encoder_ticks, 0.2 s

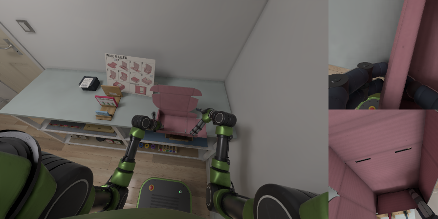R joints 5 1 115 24 -73 -158, 530 -137 887, 7 58 -81, -98 19 6, 126, tips 0 -101 128, 12 102 129, -12 100 130. L joints -10 -7 117 30 -81 103, 484 120 821, 33 10 -94, 14 -99 -6, 7, tips 0 21 142, 12 -1 144, -12 -5 144. Torso joints 590. Base. Head 7 54. Camera 104 9 1586, 58 7 -81, 12 -99 0
2107,2054,3360,2319,1222,250,126,0,-101,128,12,102,129,-12,100,130,1939,1963,3382,2387,1123,3219,7,0,21,142,12,-1,144,-12,-5,144,590,0,0,2048,2127,2666

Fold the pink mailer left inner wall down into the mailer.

2122,2050,3319,2402,1257,229,126,0,-103,127,12,102,129,-12,102,128,1938,1963,3379,2386,1124,3219,0,0,-1,133,12,18,131,-12,16,131,590,0,0,2048,2125,2666
